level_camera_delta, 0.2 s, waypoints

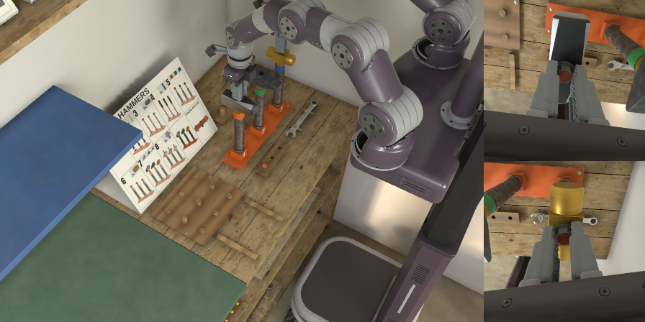R 134 1154 1376, 0 100 0, 32 0 95, 17. L 2 1154 1164, 0 100 0, 56 0 83, 17. Base. Camera 1452, 1 79 62, 100 -1 0

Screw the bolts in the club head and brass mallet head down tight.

R500499500500500500497 L500499500500500500497 B500500500
